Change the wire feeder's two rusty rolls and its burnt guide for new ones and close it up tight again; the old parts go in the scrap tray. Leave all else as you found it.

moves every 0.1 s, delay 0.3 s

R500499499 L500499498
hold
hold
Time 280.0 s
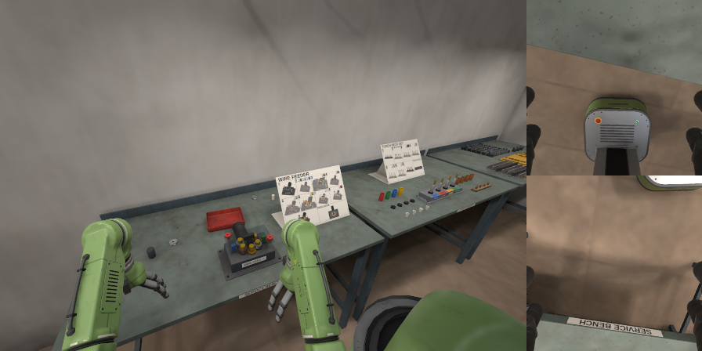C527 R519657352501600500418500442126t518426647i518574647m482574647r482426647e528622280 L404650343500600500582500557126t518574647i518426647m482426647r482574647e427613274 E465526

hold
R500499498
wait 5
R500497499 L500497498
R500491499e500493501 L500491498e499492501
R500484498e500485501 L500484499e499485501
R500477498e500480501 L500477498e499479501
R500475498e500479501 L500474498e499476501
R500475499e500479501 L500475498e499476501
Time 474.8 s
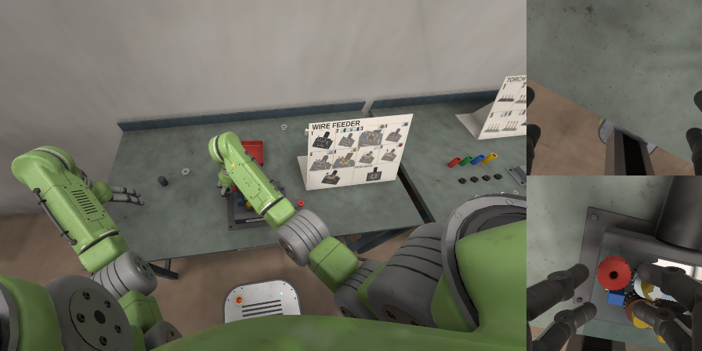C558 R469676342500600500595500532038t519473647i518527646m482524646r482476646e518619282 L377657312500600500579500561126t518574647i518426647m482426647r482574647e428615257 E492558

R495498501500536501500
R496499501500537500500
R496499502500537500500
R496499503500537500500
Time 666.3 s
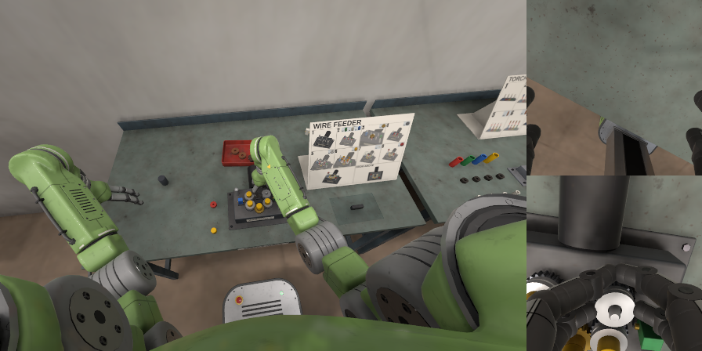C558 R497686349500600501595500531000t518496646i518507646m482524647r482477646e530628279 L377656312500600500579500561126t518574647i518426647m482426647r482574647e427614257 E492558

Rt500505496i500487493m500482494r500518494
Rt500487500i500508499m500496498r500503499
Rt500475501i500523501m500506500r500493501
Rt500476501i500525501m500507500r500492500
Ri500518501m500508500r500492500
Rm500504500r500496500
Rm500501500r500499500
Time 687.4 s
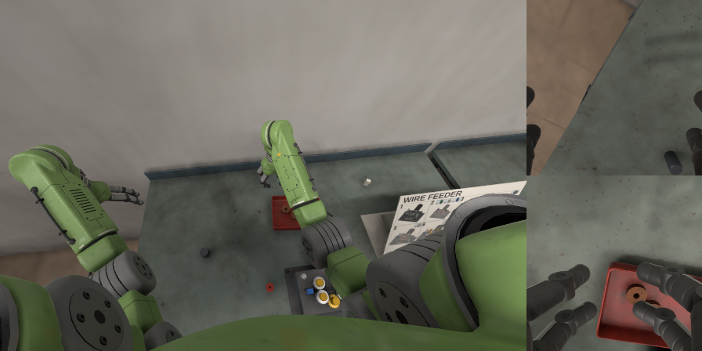C558 R507673353499600501597500523036t518473646i518526646m482524646r482476647e533623281 L377656312500600500579500561126t518574647i518426647m482426647r482574647e427614257 E492558

R536499514501508500500t500499501i500503501m500504501r500495501
R536498514500508499500t500499501i500503501
R536499514500508499500
R535500513500508500500
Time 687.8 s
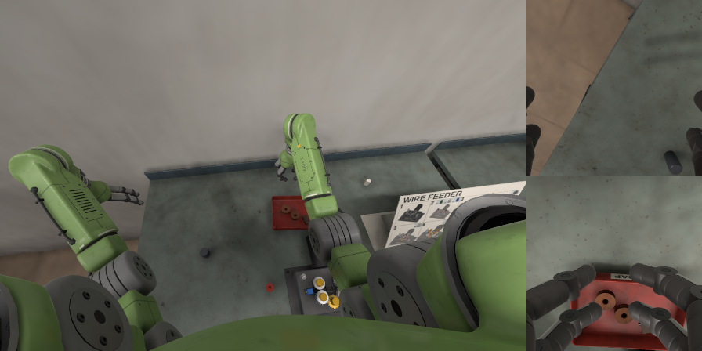C558 R523672359499600501599501511027t518478646i518520645m482520646r482481646e537622284 L377656312500600500579500561126t518574647i518426647m482426647r482574647e427614257 E492558

R536502509500508500500
R536502507501508499500
R536504505501508499500
R536504505500508500500
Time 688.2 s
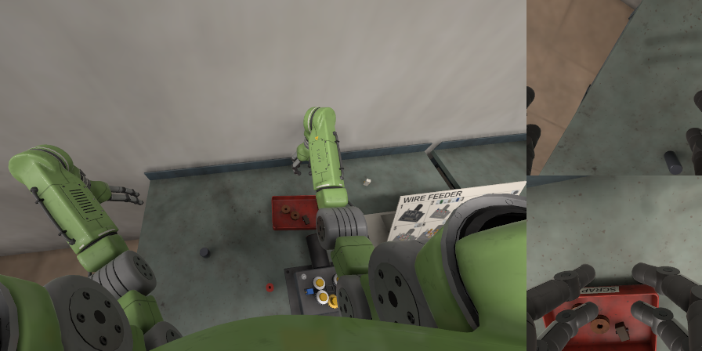C558 R538672365499600500600501499030t518477647i518523646m482522646r482477646e542621289 L377656312500600500579500561126t518574647i518426647m482426647r482574647e427614257 E492558

R537504506500508500500
R538502507501508499500
R538502507501508499500
R538502508500508500500
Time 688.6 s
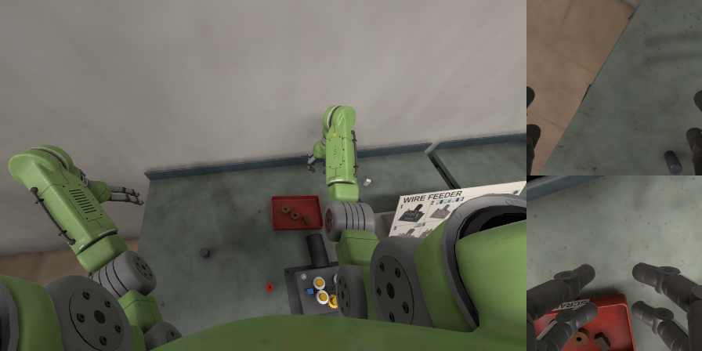C558 R553674369499600500599501487030t518477647i518523646m482522646r482477646e547621292 L377655312500600500579500561126t518574647i518426647m482426647r482574647e427614257 E492558

R539503508500508500500
R538503507501508499500
R537505503501507499500
R536506499501505499500
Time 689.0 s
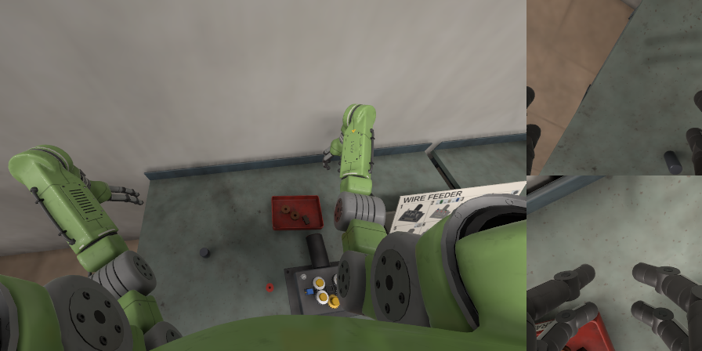C558 R570675372499600500597501475030t518477647i518523646m482522646r482477646e554619297 L377655312500600500579500561126t518574647i518426647m482426647r482574647e427614257 E492558

R537506496500504499500
R537505495500504500500
R537507494501504500500
R537509493501503499500
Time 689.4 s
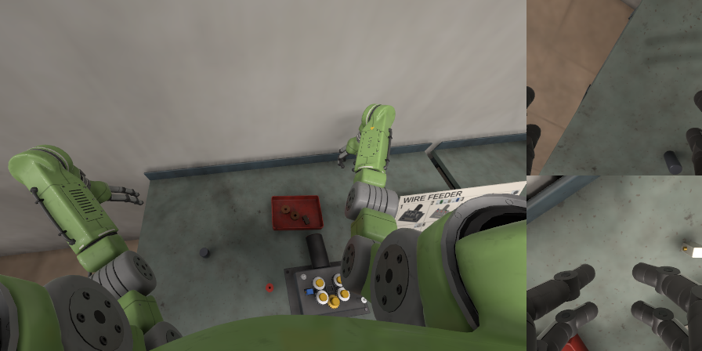C558 R586678374499600501594501465030t518477647i518523646m482522646r482477646e561617301 L377655312500600500579500561126t518574647i518426647m482426647r482574647e427614257 E492558

R530508495501502499500
R521504497500502499500
R510501498
hold
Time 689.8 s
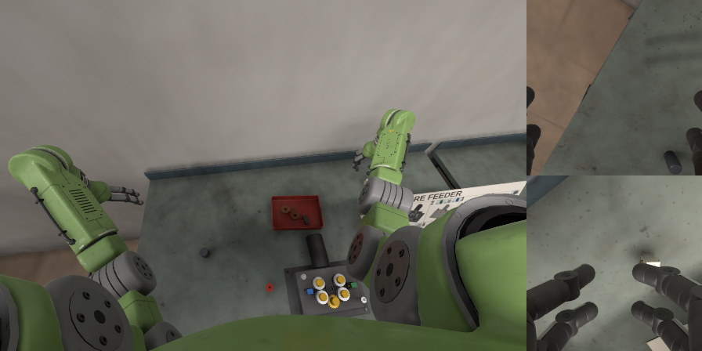C558 R602682373499600501591501460030t518477647i518523646m482522646r482477646e569615303 L377655312500600500579500561126t518574647i518426647m482426647r482574647e427614257 E492558

R500499499501500500500 L499500499
hold
hold
R499499499
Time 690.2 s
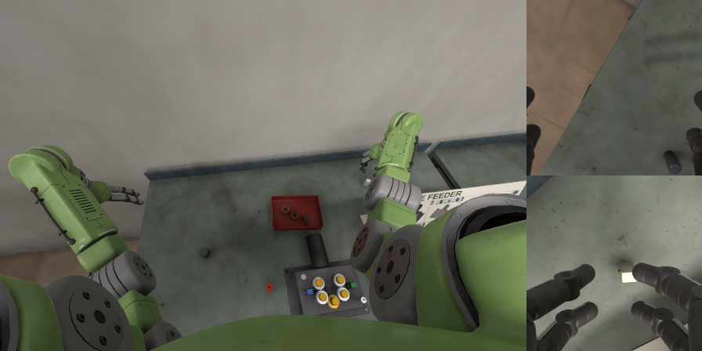C558 R608683372500600500591500458030t518477647i518523646m482522646r482477646e571614304 L377655312500600500579500561126t518574647i518426647m482426647r482574647e427614257 E492558

hold
hold
R499499499
R498499498
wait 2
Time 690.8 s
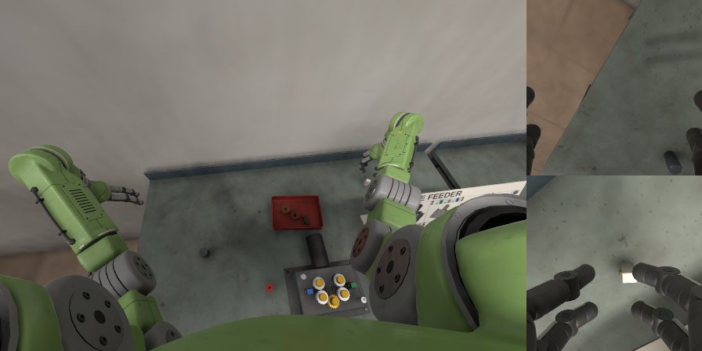C558 R608683372500600501591501458030t518477647i518523646m482522646r482477646e572614304 L377655312500600500579500561126t518574647i518426647m482426647r482574647e427614257 E492558

hold
R502502499
R505505499
R507509499
R509512499
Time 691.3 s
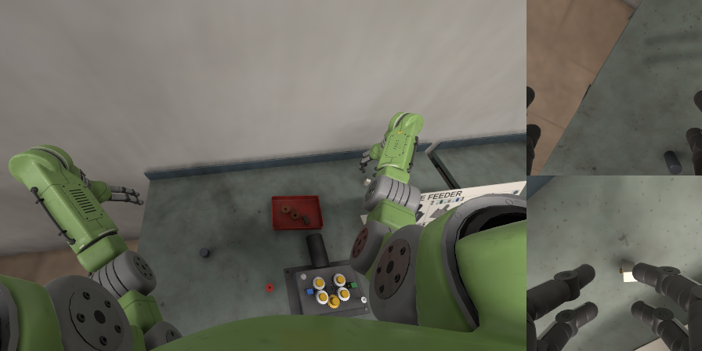C558 R608683372500600501591501458030t518477647i518523646m482522646r482477646e571614304 L377655312500600500579500561126t518574647i518426647m482426647r482574647e427614257 E492558

R509512498
R507512498500500500500
R504510498
R501507499
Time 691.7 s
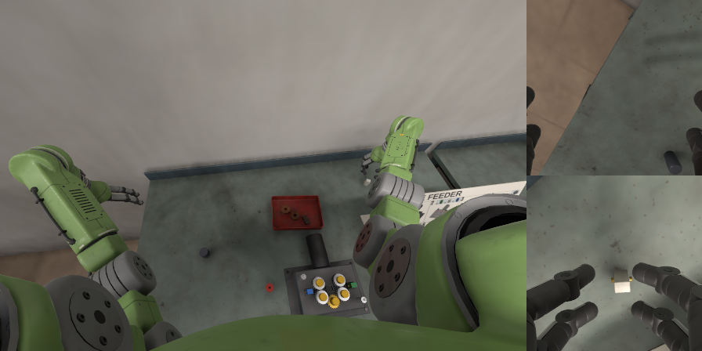C558 R611688372499600501591501458030t518477647i518523646m482522646r482477646e574613305 L377655312500600500579500561126t518574647i518426647m482426647r482574647e427614257 E492558

R499503499
hold
hold
Rt500489500i500510500
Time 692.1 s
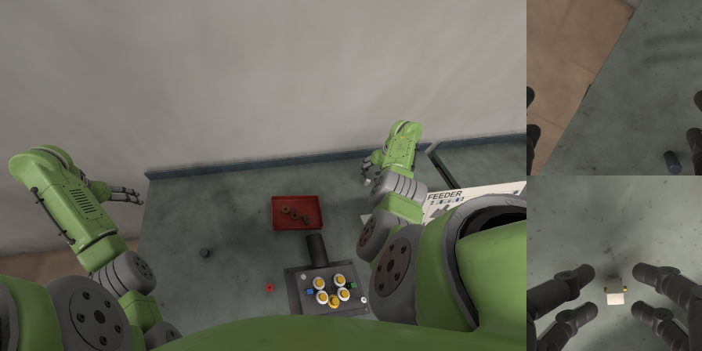C558 R613692372499600500591501458030t518477647i518523646m482522646r482477646e575613306 L377655312500600500579500561126t518574647i518426647m482426647r482574647e427614257 E492558

Rt500470500i500521502
Rt500468500i500521502
Ri500521500
Ri500517498
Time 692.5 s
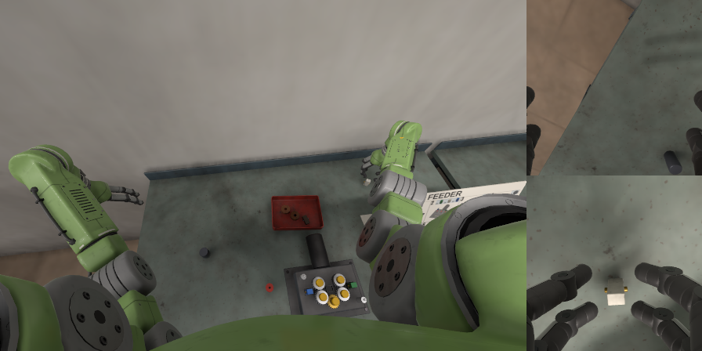C558 R613692372499600501591501458042t518470647i518528647m482522646r482477646e575613306 L377655312500600500579500561126t518574647i518426647m482426647r482574647e427614257 E492558

hold
Ri500507499
hold
hold
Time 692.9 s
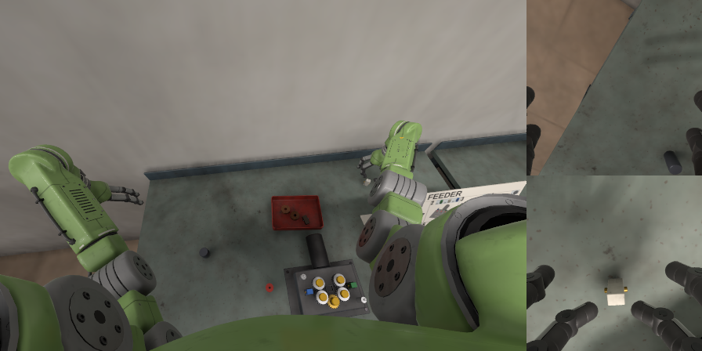C558 R613692372499600501591501458094t518443647i518553647m482522646r482477646e575613306 L377655312500600500579500561126t518574647i518426647m482426647r482574647e427614257 E492558

R500501499500499500500
R500503498
R500504497500498499500
R499506497500497499500
R499507498
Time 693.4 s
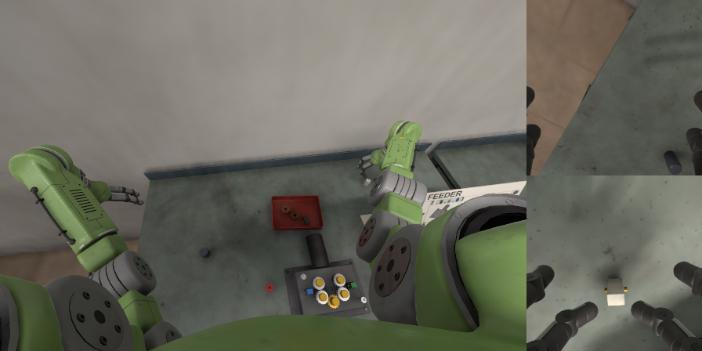C558 R613693372499600501591501458099t518443647i518557647m482522646r482477646e575613307 L377655312500600500579500561126t518574647i518426647m482426647r482574647e427614257 E492558

R500507498
R500506498
R500505499
hold
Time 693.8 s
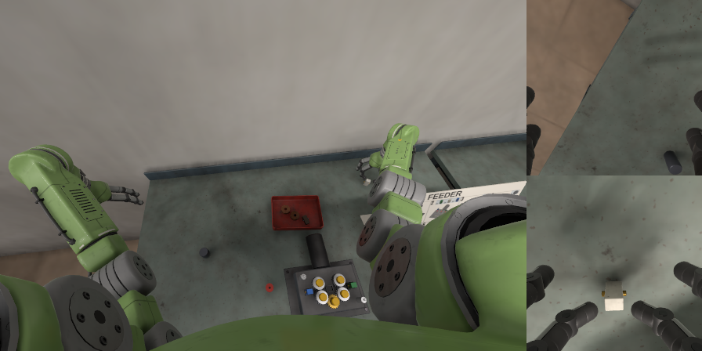C558 R613695371500600500592500461099t518443647i518557647m482522646r482477646e575614307 L377655312500600500579500561126t518574647i518426647m482426647r482574647e427614257 E492558

hold
R499499498
hold
hold
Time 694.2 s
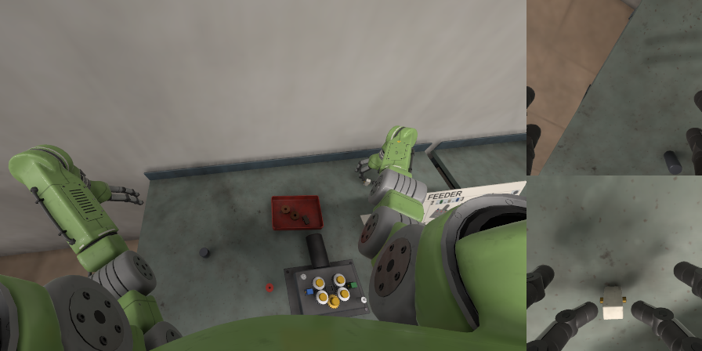C558 R613698372500600500592500461099t518443647i518557647m482522646r482477646e576613307 L377655312500600500579500561126t518574647i518426647m482426647r482574647e427614257 E492558

hold
R499500499
R498500499
hold
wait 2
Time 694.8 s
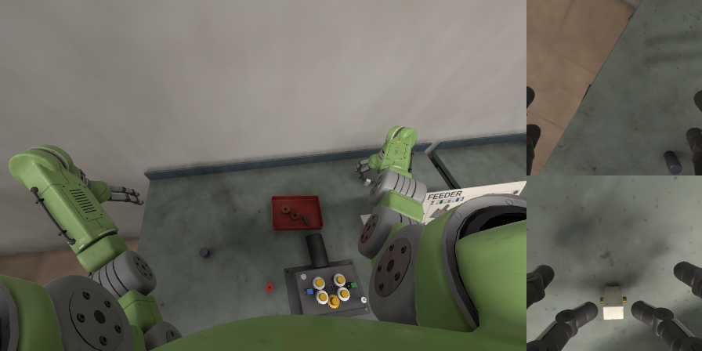C558 R613698371500600500592500461099t518443647i518557647m482522646r482477646e576614307 L377655312500600500579500561126t518574647i518426647m482426647r482574647e427614257 E492558

Rm500487499r500513499
Rm500484497r500516497
Rm500484496r500516496
Rm500483493r500517493
Rm500481492r500518492
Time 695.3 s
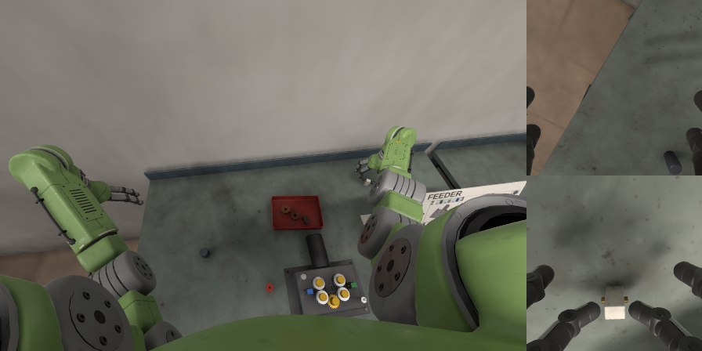C558 R613698371500600500592500461099t518443647i518557647m482517646r482483646e575614307 L377655312500600500579500561126t518574647i518426647m482426647r482574647e427614257 E492558

Rr500518492
Rm500482492
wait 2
R499498499
R499496499
R499494499
R499493499
R499493499
R499493498
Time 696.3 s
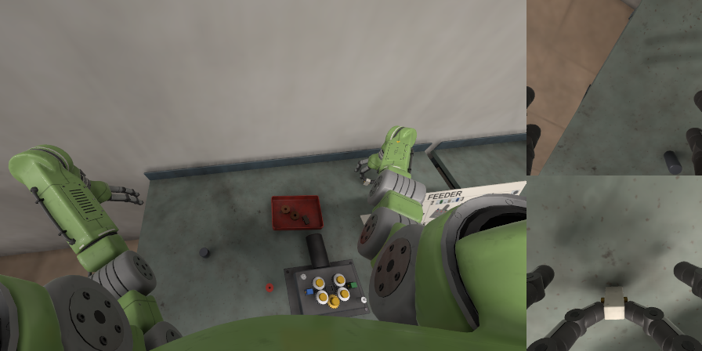C558 R613698371500600500592500461099t518443647i518557647m482514646r482485646e575614307 L377655312500600500579500561126t518574647i518426647m482426647r482574647e427614257 E492558

R500494499
hold
hold
hold
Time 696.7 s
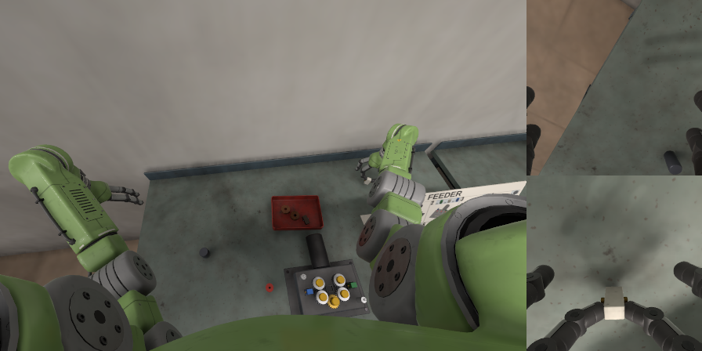C558 R612695372500600501592500461099t518443647i518557647m482514646r482485646e575614306 L377655312500600500579500561126t518574647i518426647m482426647r482574647e427614257 E492558

R497490499
R494481500
R490472500
R484468500500499500500
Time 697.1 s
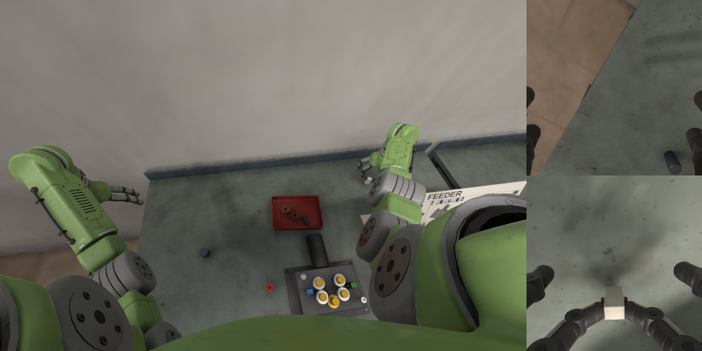C558 R612694372500600500592500461099t518443647i518557647m482514646r482485646e575614306 L377655312500600500579500561126t518574647i518426647m482426647r482574647e427614257 E492558

R474472500500498501500
R465479500500497501500
R461484501
R461487501499497500500
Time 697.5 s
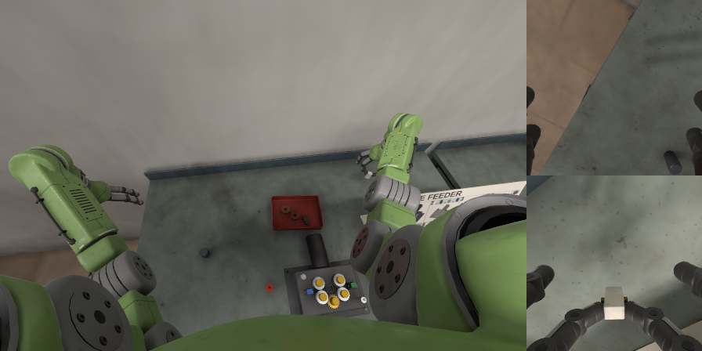C558 R607682372500600501592500462099t518443647i518557647m482514646r482485646e571614304 L377655312500600500579500561126t518574647i518426647m482426647r482574647e427614257 E492558

R462489502499497500500
R463490501500497501500
R463491498500495501500
R463493493499494501500
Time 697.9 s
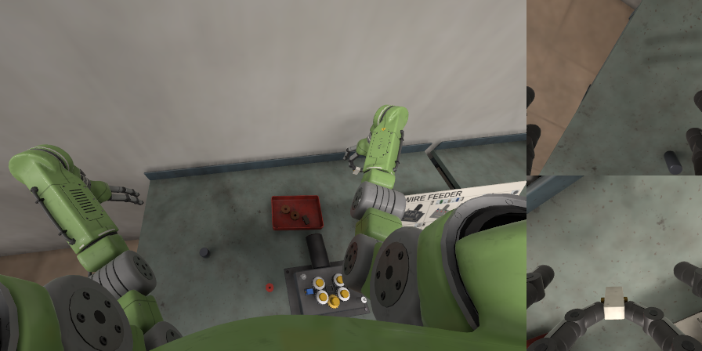C558 R591676373500600501594500466099t518443647i518557647m482514646r482485646e564616301 L377655312500600500579500561126t518574647i518426647m482426647r482574647e427614257 E492558

R463493490499494501500
R462493489500493500500
R461494489500493500500
R461496490499493501500
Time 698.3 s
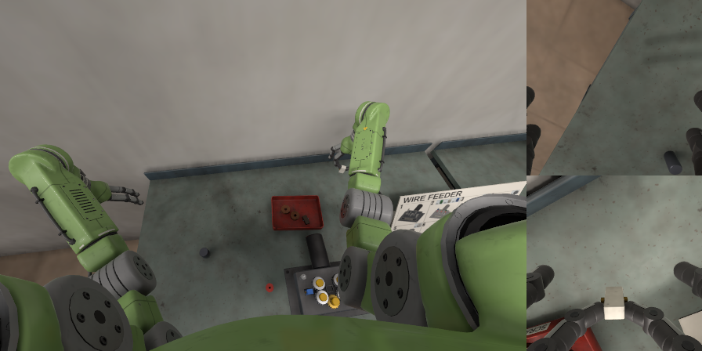C558 R575673371500600501596501473099t518443647i518557647m482514646r482485646e556618297 L377655312500600500579500561126t518574647i518426647m482426647r482574647e427614257 E492558

R460497491499493501500
R460497491500494501500
R462495490500494501500
R464494490500493500500
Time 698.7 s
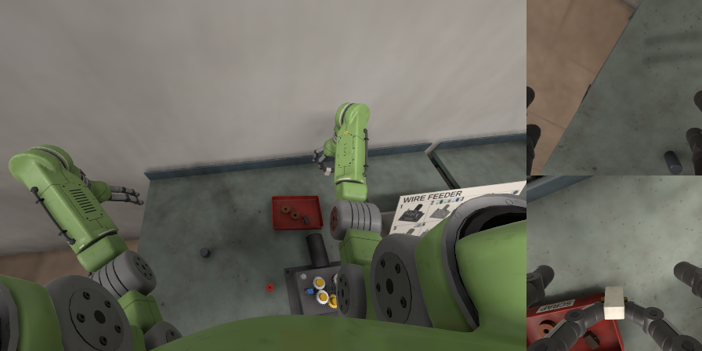C558 R558670367500600501599501483099t518443647i518557647m482514646r482485646e549620292 L377656312500600500579500561126t518574647i518426647m482426647r482574647e427614257 E492558

R464495490500494500500
R464498488499495501500
R463499486499495501500
R463500482500496501500
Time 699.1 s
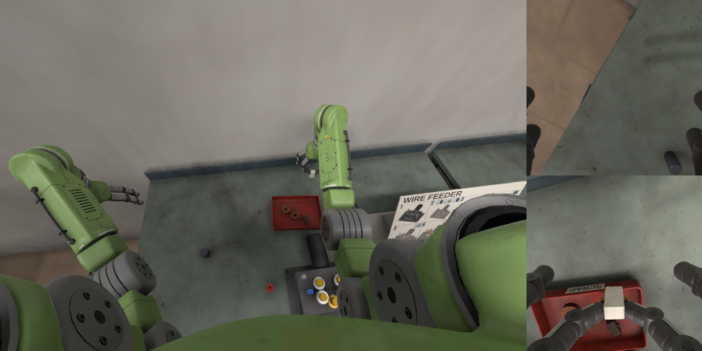C558 R541669363500600502600500493099t518443647i518557647m482514646r482485646e543620287 L377656312500600500579500561126t518574647i518426647m482426647r482574647e427614257 E492558

R463500482500496500500
R462500484500496500500
R462498485500496501500
R464498485499496501500
